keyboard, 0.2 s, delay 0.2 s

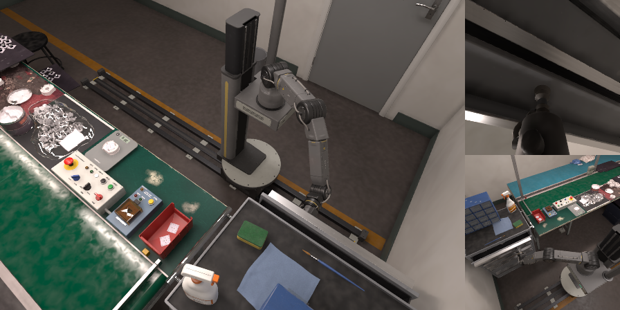R 306 1082 449, -60 0 -80, 61 65 -46, 40. Base. Camera 1192, 3 80 59, 100 -4 0

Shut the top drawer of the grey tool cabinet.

> a12 f1 s17
